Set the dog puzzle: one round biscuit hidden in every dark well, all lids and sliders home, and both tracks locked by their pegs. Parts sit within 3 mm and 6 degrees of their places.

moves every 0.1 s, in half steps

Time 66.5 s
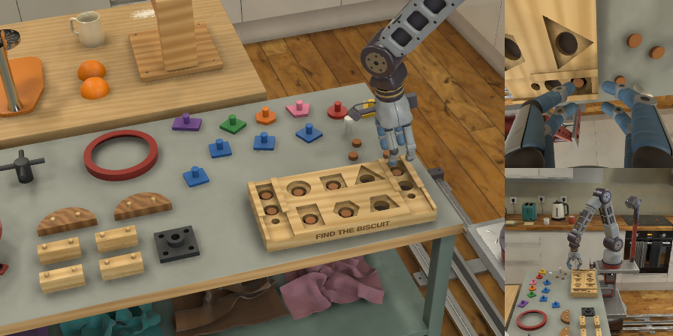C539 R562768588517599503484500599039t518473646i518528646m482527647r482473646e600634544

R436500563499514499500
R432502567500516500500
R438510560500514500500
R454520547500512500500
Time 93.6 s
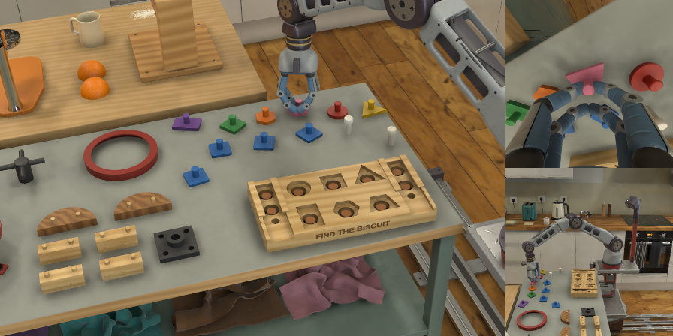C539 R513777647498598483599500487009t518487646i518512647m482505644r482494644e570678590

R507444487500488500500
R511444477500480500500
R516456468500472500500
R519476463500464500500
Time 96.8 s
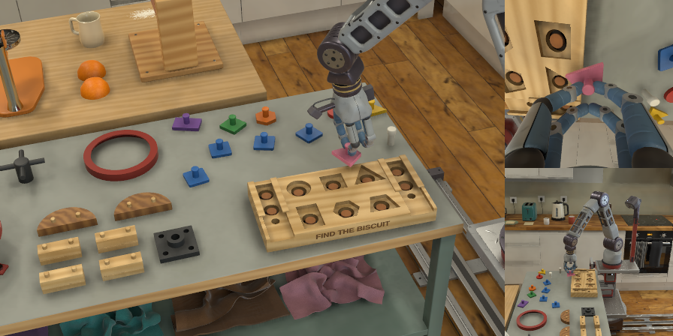C539 R543765589516598506462500593009t518487646i518512647m482505644r482494644e590638546

R513500463500462500500
R513500463500462500500
R513500463500462500500
R513500463500460500500
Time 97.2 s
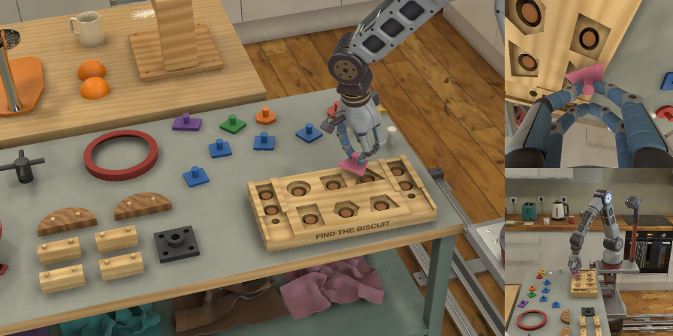C539 R545765582514598511438500579009t518487646i518512647m482505644r482494644e594636541

R513500463500460500500
R513500463499460499500
R514498461499462499500
R513500463500462500500
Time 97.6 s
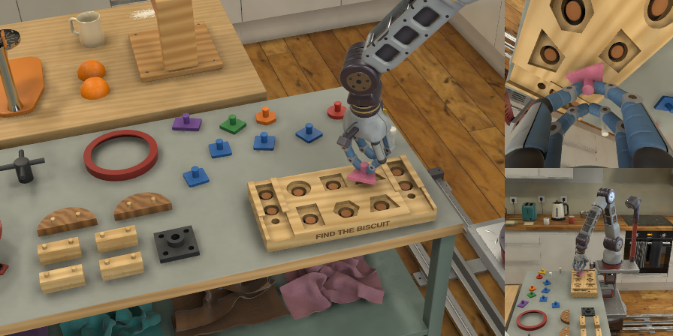C539 R548765574511598514419501558009t518487646i518512647m482505644r482494644e598633536

R511498461500462500500
R510500460500460500500
R513500460499460501500
R513500460499462501500
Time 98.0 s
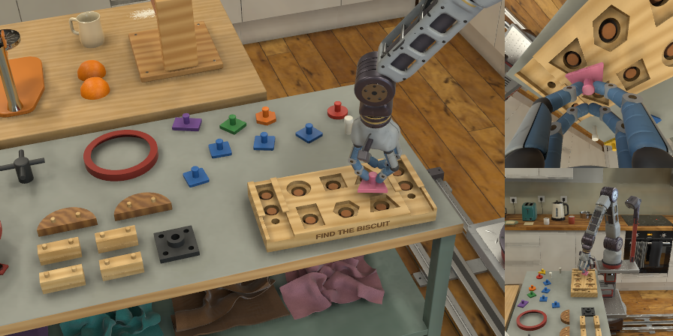C539 R550765566506598516406500534009t518487646i518512647m482505644r482494644e603631531

R511500461500464500500
R509502467500468500500
R508504474499474499500
R505506483499482499500
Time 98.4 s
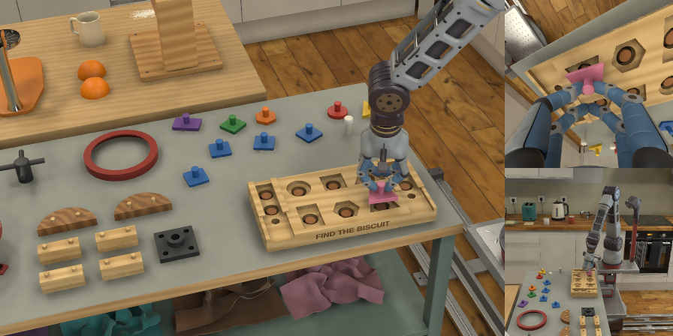C539 R552765559502598517401500511009t518487646i518512647m482505644r482494644e608630528

R502508489500490500500
R500506497
R500504500
hold
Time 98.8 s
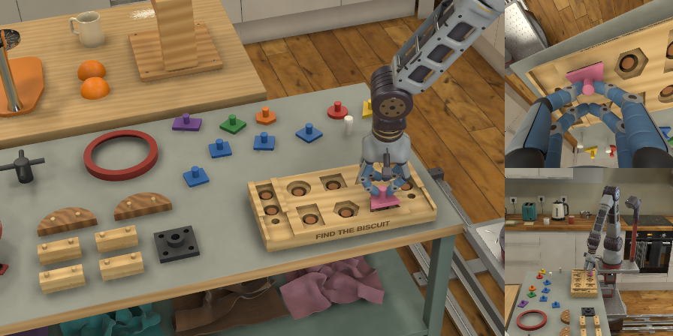C539 R552767558501598517400500507009t518487646i518512647m482505644r482494644e607630528

hold
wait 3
R499500501
R500502503
R499502504
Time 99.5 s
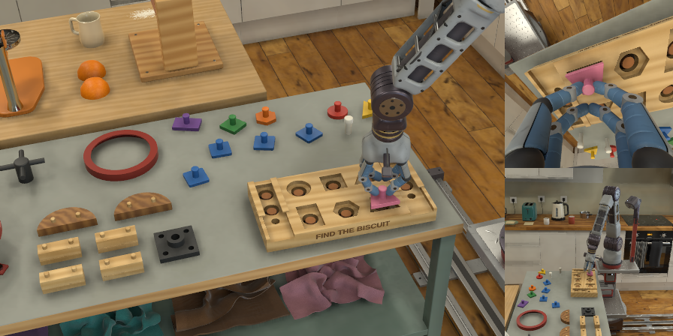C539 R552767558501599517400500507009t518487646i518512647m482505644r482494644e607630528

R500504503
R500504503
R501508501
R500508500
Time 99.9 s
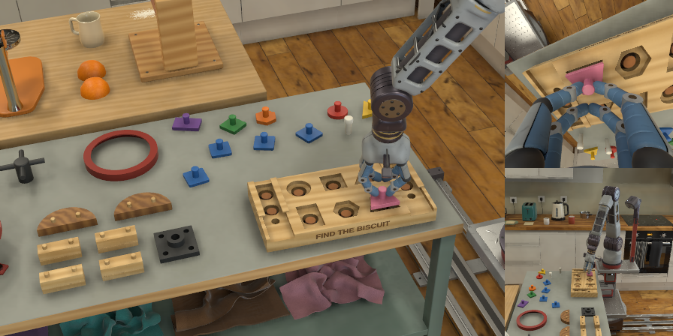C539 R552768559501599517400500507009t518487646i518512647m482505644r482494644e606631528

R500510500
R500508500
R500510500
R500508500
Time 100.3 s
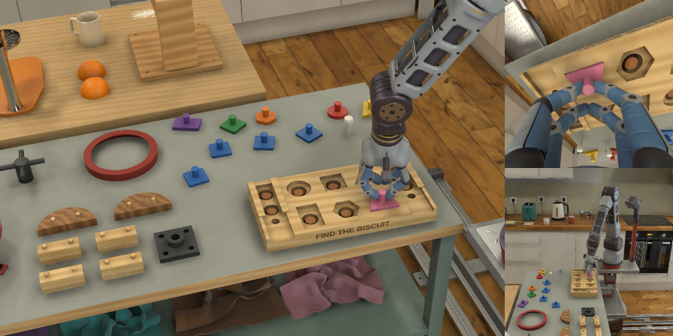C539 R552770559501599517400500507009t518487646i518512647m482505644r482494644e604631529

R500510500
hold
R500504500
hold
hold
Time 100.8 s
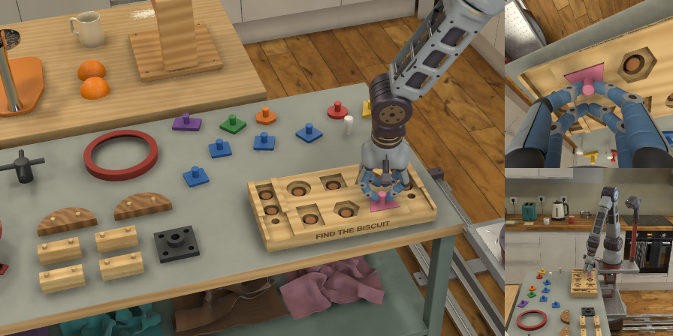C539 R552771559501599517400500507009t518487646i518512647m482505644r482494644e603631530

R500502500t500507498i500490496m500494498r500506498
Rt500501500i500499500m500499500r500501500
Rt500499500i500501500m500501500r500499500
hold
R500500500t500499499i500500499m500501499r500499499
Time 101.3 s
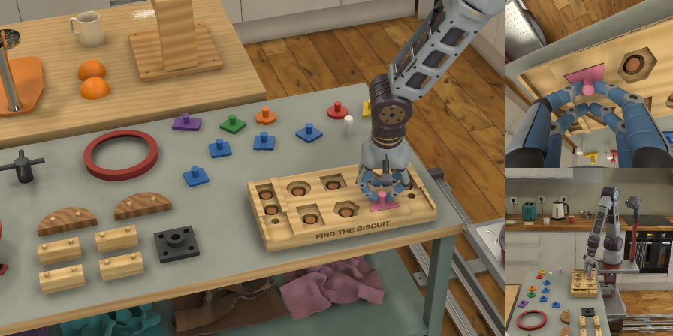C539 R552771559501599517400500507013t518485647i518514647m482507645r482492644e602632530

R500498500i500501500
R500490500t500495500i500505500m500505500r500495500
R500480500t500492500i500509500m500512502r500489502
R499468501t500490500i500510499m500515502r500486502
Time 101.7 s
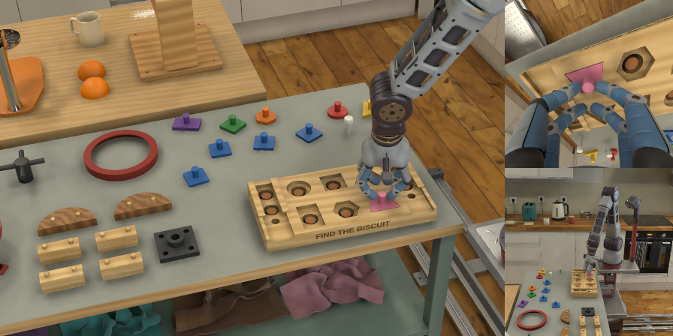C539 R552770559501599517400500507019t518482646i518517647m482509644r482489644e604631529

R495462506t500495500i500507500m500513502r500488502
R485470522t500498500
R474486539i500501500
R460498564500502500500
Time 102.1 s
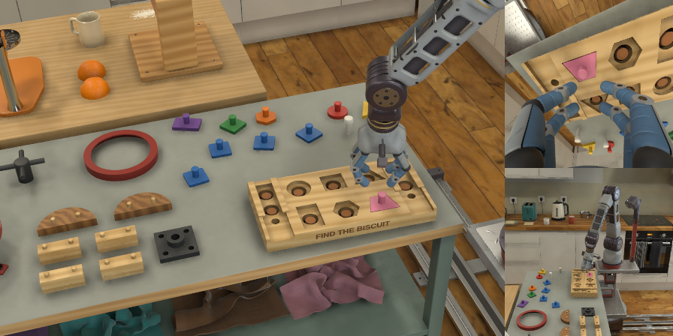C539 R550764563501599517400500507034t518475646i518525647m482524646r482476646e607631529

R449500581m500501500
R442500594500502500500
R441500595
R440500597501502499500
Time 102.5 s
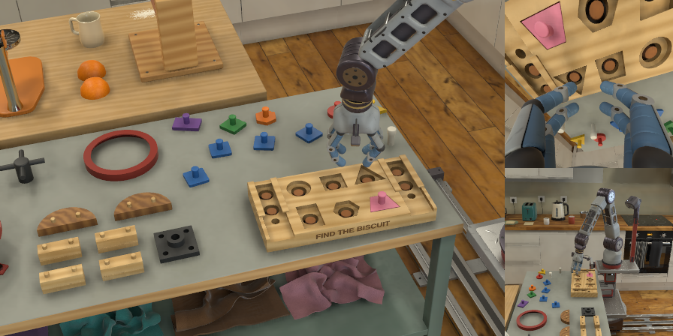C539 R538764581501599516400500508034t518475646i518525647m482525646r482476646e596634538

R438500596503502500500
R437500597501502501500
R438500596501502501500
R440500597
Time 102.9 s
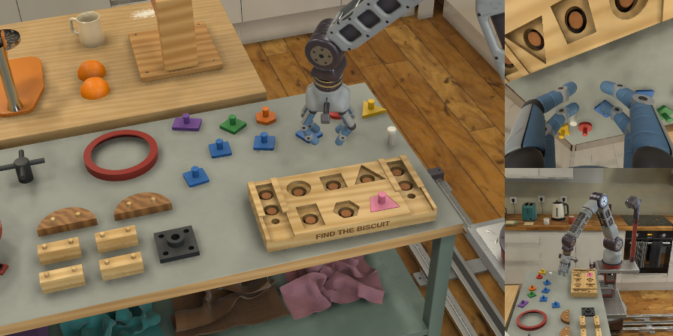C539 R526764600502599517400500510034t518475646i518525647m482525646r482476646e585641549

R438500596501502501500
R438500598
R438500596501502501500
R440500597
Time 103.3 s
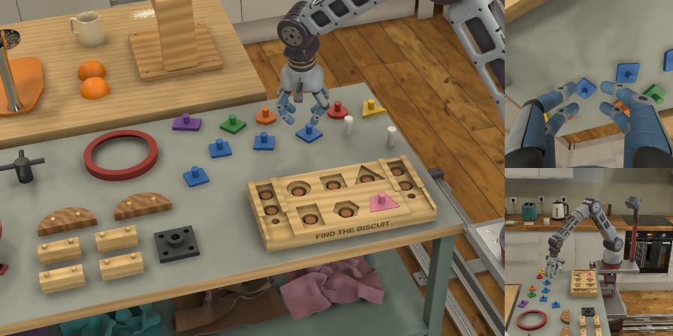C539 R513764620502599517401500511034t518475646i518525647m482525646r482476646e575651561

R438502596500502500500
R440502597500504500500
R440502591
R449506581
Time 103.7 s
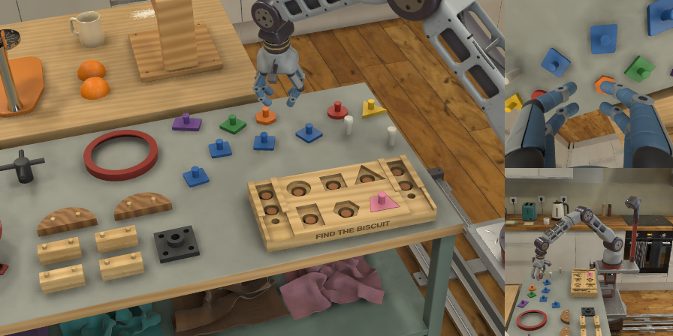C539 R500764639503599516401501513034t518475646i518525647m482525646r482476646e565665573

R458516565
R475530542
R485538522
R495534509
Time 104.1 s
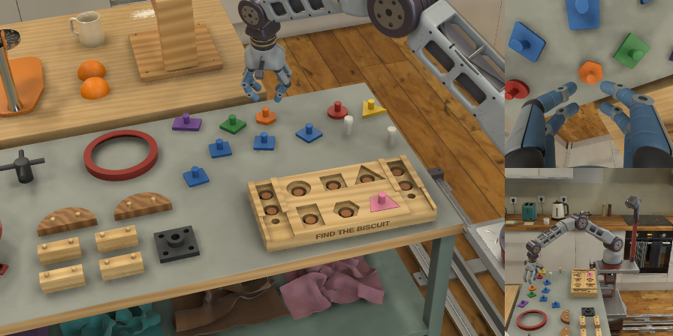C539 R494770649503599516401501513034t518475646i518525647m482525646r482476646e560676580

R497522503
R500510500
hold
hold
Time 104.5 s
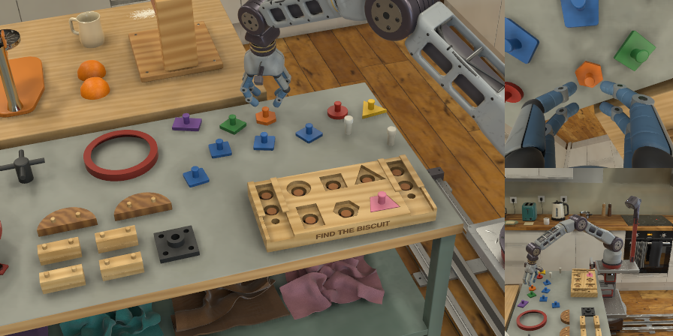C539 R494773649502599517401500513034t518475646i518525647m482525646r482476646e559678580

hold
hold
R499514501t500503500i500497500m500497500r500503500
R499528501t500504500i500495500m500495500r500504500
R499534501t500504500r500504500
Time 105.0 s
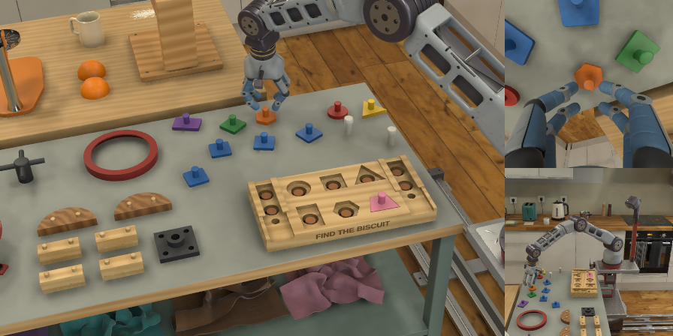C539 R494776649502599517401500513028t518478646i518522647m482522646r482479646e559679581

R500526500t500504500i500495500m500495500r500504500
R500516500t500504500i500495500m500495500r500504500
Rt500504500i500495500m500495500r500504500
Rt500504500i500495500m500495500r500504500
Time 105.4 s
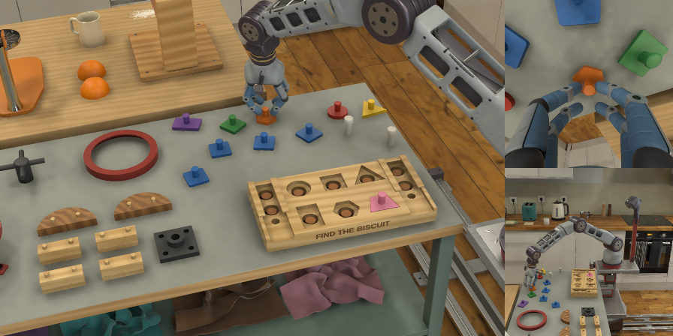C539 R494779649502599517401500513017t518483646i518516647m482516646r482483646e558680581

Rt500504500i500495500m500495500r500504500
Rt500504500i500495500m500495500r500504500
Rt500502500i500499500m500496500r500504500
R500498500t500499500m500497500r500504500
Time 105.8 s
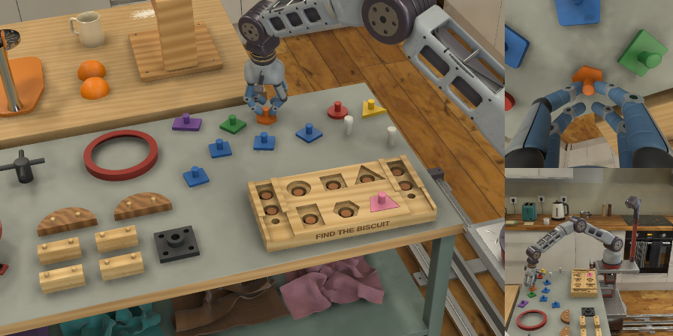C539 R494779649502599517401500513013t518485647i518514647m482511647r482488646e558680581

R500492500t500503499i500494498m500497499r500502499
R503482497t500508497i500487495m500491496r500508496
R507460484500498500500t500513494i500482492m500485492r500514493
R513444468500494500500t500514494i500481491m500486493r500514494
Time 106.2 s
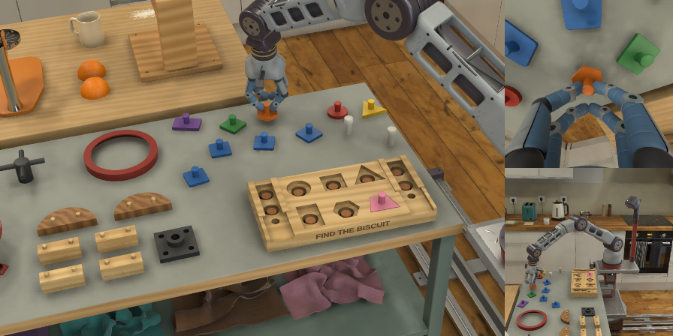C539 R494773648502599517401500512010t518487646i518512646m482505644r482493644e559677580

R522442441500488500500
R531458420500484500500r500511495
R538476404500482500500
R540492401500482500500
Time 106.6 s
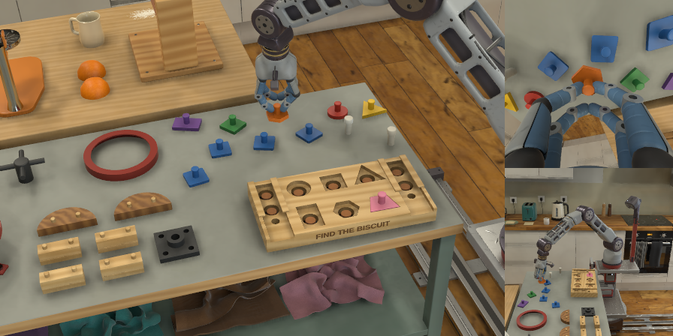C539 R501766631500598518400500501009t518487646i518512646m482505644r482494644e566662570

R542498397499480499500
R540498395499478499500
R540498395499478499500
R542500397500480500500
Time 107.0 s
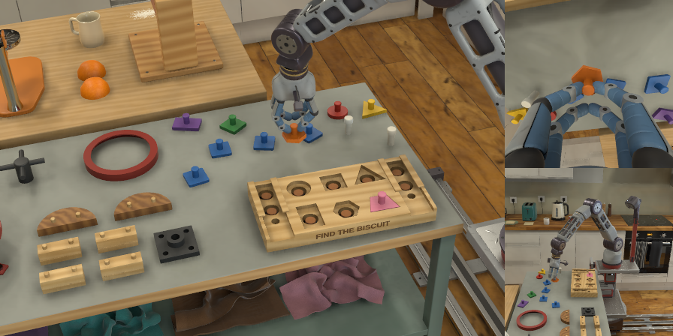C539 R509765610497598517401500486009t518487646i518512646m482505644r482494644e574650557

R542500397500480500500
R542500397499480499500
R540500395499480499500
R540500395499480499500
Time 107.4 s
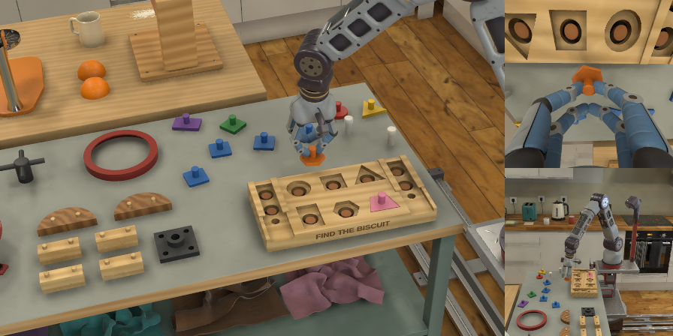C539 R518765589495598517404500472009t518487646i518512646m482505644r482494644e583641546

R540498395499480499500
R540500395499480499500
R542500397500480500500
R539500400499480501500
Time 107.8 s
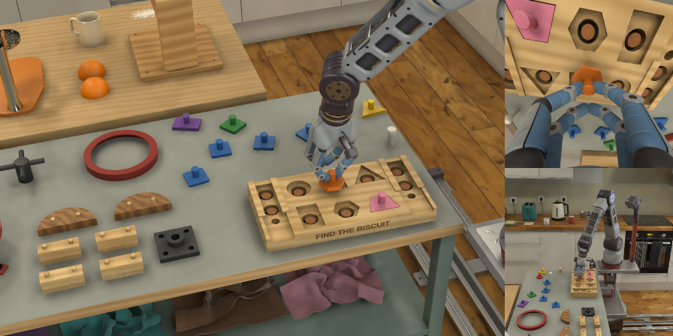C539 R527765568493598517409500458009t518487646i518512646m482505644r482494644e591635535

R535500412497482500500
R529502428499486499500
R518506454499490499500
R510508474
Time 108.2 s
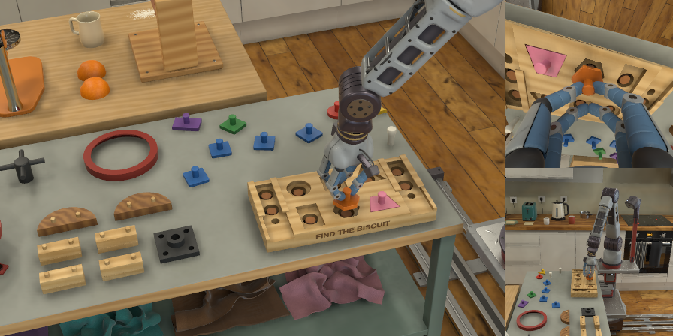C539 R532766555491598515413500450009t518487646i518512646m482505644r482494644e598633529

R503508491
hold
R500502500
hold
hold
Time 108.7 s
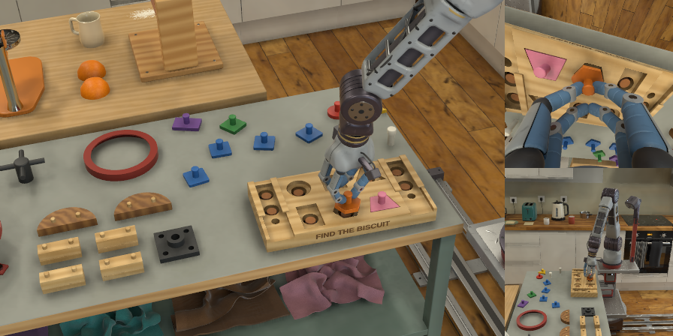C539 R532767554491599515413500450009t518487646i518512646m482505644r482494644e597633529

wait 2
R497500500
R497502500
R497504500
R497504500
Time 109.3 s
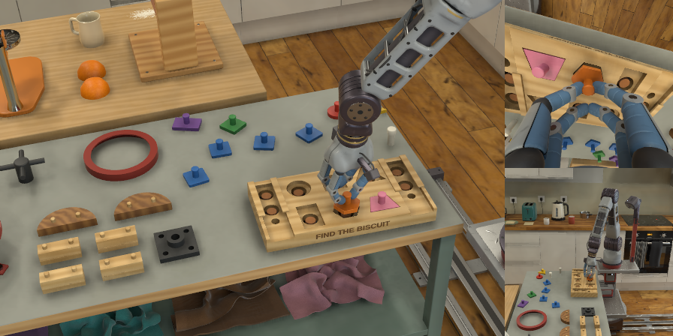C539 R532767554491599515413500450009t518487646i518512646m482505644r482494644e597633529

R497504500
R499506499
R500510500
R500510500
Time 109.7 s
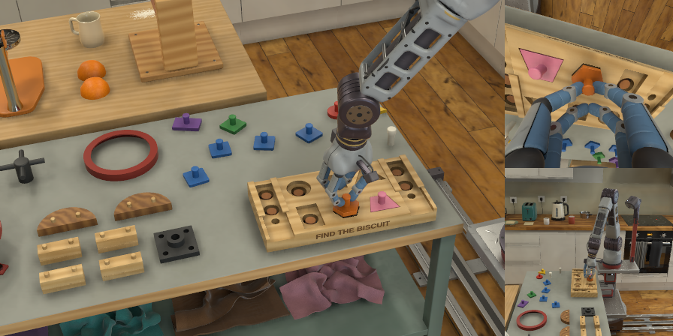C539 R531769554492599515413500450009t518487646i518512646m482505644r482494644e595633529

R500508500
R500508500
R500510500
R500510500
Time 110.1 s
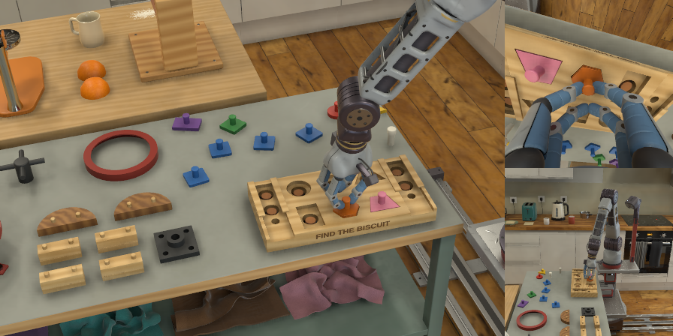C539 R531771554491599515413500450009t518487646i518512646m482505644r482494644e594634530

R500508500
hold
hold
hold
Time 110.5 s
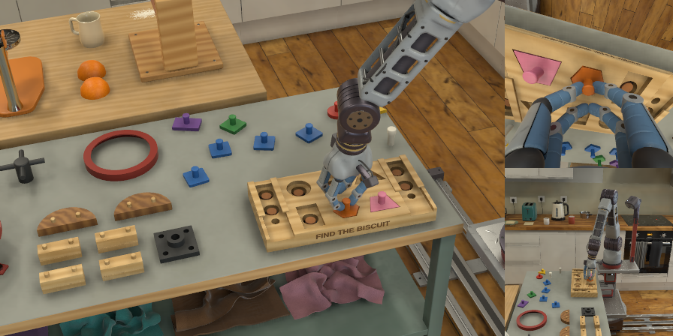C539 R531771554491599515413500450009t518487646i518512646m482505644r482494644e593634530

Rt500506498i500490497m500494498r500505498
R500502500t500499500i500499500m500499500r500501500
Ri500501500m500501500r500499500
hold
R500500500t500500499i500501499m500501499r500499499
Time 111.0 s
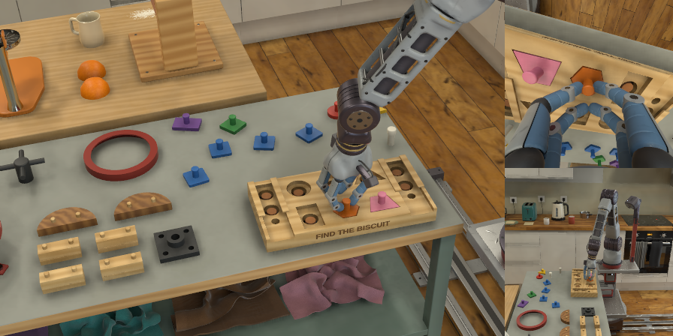C539 R531772554491599515413500450013t518485646i518514647m482507644r482492644e593634530

R500498500t500499500i500501500r500499500
R500488500t500495500i500505500m500505500r500495500
R500480500t500491500i500509500m500513502r500489502
R499470501t500491500i500510500m500516502r500486502
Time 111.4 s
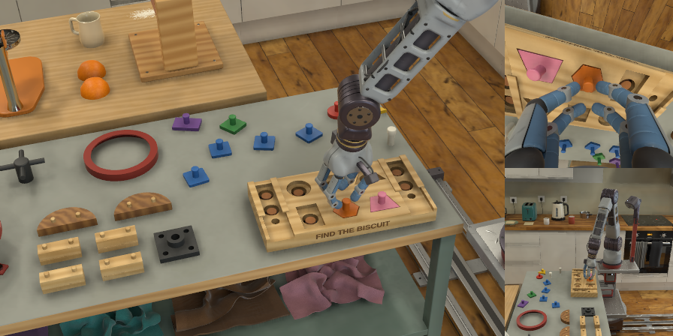C539 R531769554491599515413500450026t518478646i518520647m482514645r482485645e595634529

R495468506500498500500t500495500i500507500r500489502
R481476518500492500500m500507501r500493501
R464492532500484500500
R442500550500474500500m500502501
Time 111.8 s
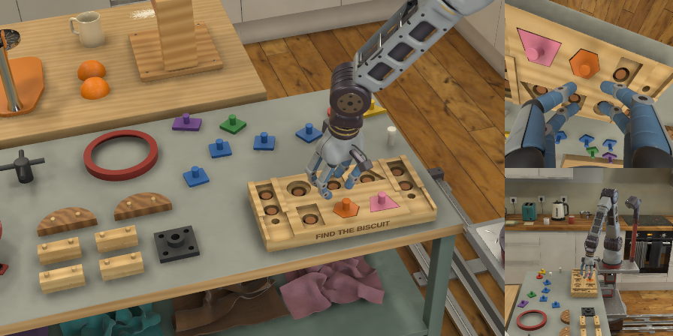C539 R526765558490599514417500444034t518475646i518525647m482524646r482476646e596633530

R430500563500468500500r500499500
R420500571500466500500m500501500
R419500572501464501500
R418500574501462501500
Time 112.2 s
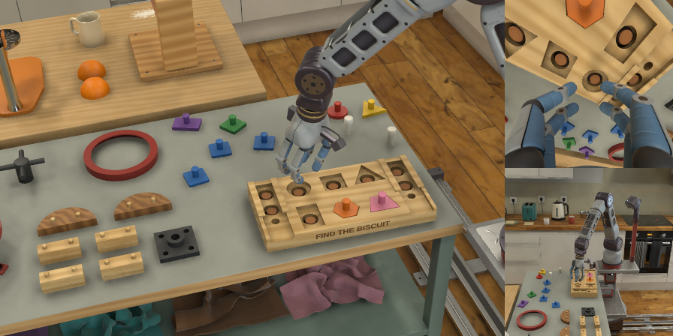C539 R510765572487599511434500425034t518475646i518525647m482525647r482476646e585639538

R419500575501462501500
R418500574501464501500
R419500572501464501500
R419500572500462500500
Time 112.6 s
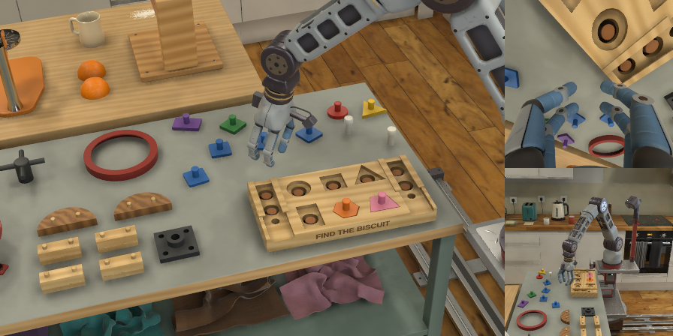C539 R493765587485599507455500410034t518475646i518525647m482525646r482475646e573647547

R420502574500462500500
R420502574501462501500
R420500571501464501500
R420500571501464501500
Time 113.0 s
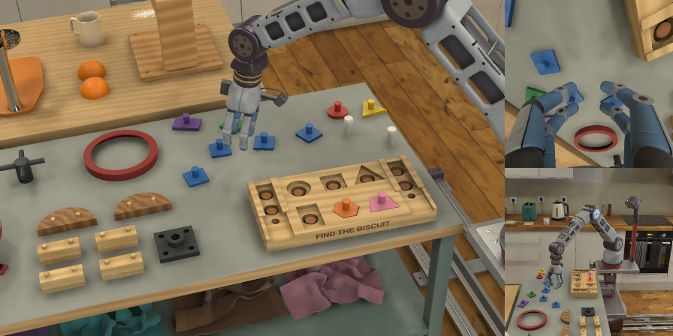C539 R476765602484599503480500402034t518475646i518525647m482525646r482475646e562658557

R423502571501464501500
R433506563500468503500
R445514550500474503500
R464526532501484501500
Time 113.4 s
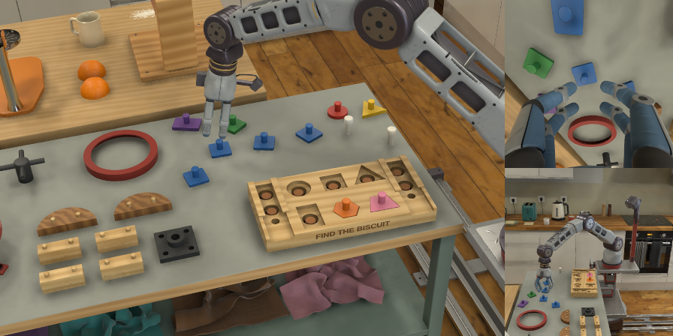C539 R464767613483599499502500400034t518475646i518525647m482525646r482475646e552674566

R479536516501492501500
R492532506
R499520501
R501510499500500500500
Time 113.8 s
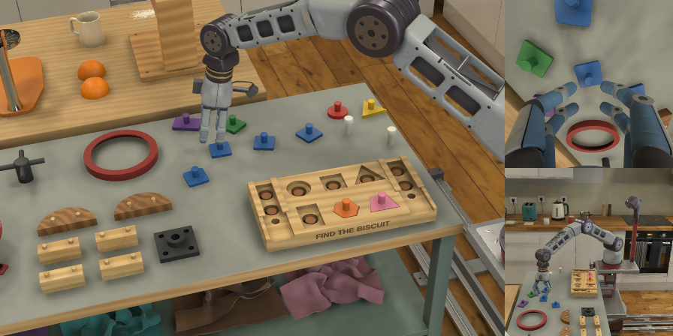C539 R462773615483598499503500400034t518475646i518525647m482525646r482475646e549679569

hold
hold
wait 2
R497514500t500503500i500496500m500497500r500503500
R496528502t500504500i500495500m500495500r500504500
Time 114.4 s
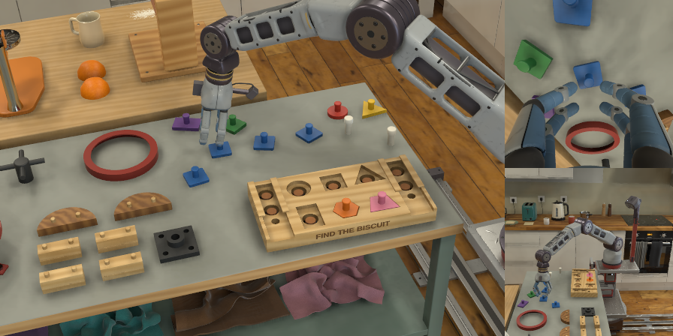C539 R462775615483598499504500400031t518477646i518524647m482524646r482477646e549680569

R496532502t500504500i500495500r500504500
R500522500t500504500i500495500m500495500r500504500
R500514500t500504500i500495500m500495500r500504500
Rt500504500i500495500m500495500r500504500
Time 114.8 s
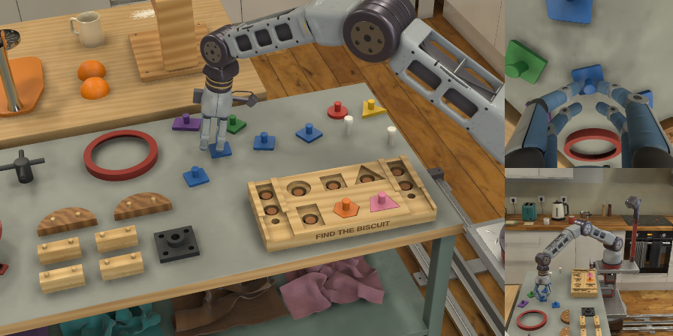C539 R462779615483598499504500400020t518482646i518517647m482518647r482482646e548682569

Rt500504500i500495500m500495500r500504500
Rt500504500i500495500m500495500r500504500
Rt500504500i500495500m500495500r500504500
Rt500499500i500499500m500495500r500504500
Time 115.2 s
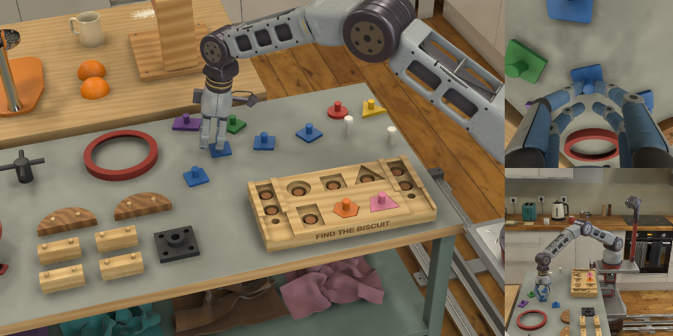C539 R461779615483598499504500400012t518485647i518514647m482512647r482486646e548682569

R500498500r500504500
R501492499t500503499i500495498m500497499r500502499
R501482496t500509497i500488495m500492496r500508496
R507462484t500513496i500482492m500486493r500514494
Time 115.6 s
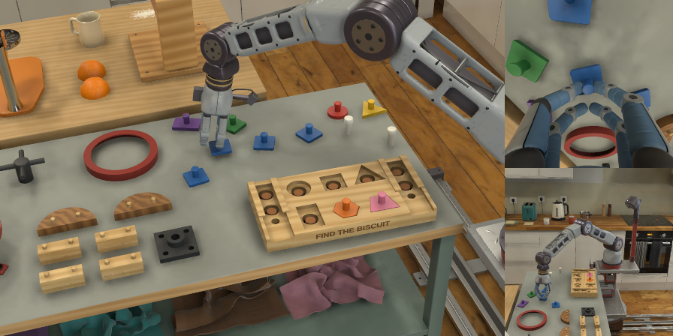C539 R462777614483598499504500400010t518486646i518512647m482506644r482492644e548681569

R513444468t500513495i500480491m500486493r500514494
R525442444
R534456422
R541474407
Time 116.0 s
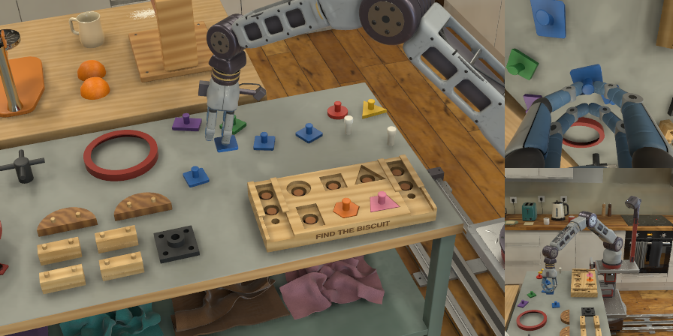C539 R467766602482598500504500400009t518487646i518512646m482505644r482494644e554669562

R543490398
R546500395
R546500395
R545498397
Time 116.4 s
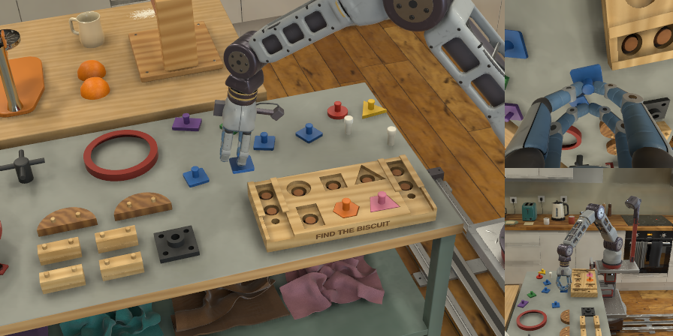C539 R477766580482598500504500400009t518487646i518512646m482505644r482494644e562656550

R545498397
R546498395
R546500395
R545500397
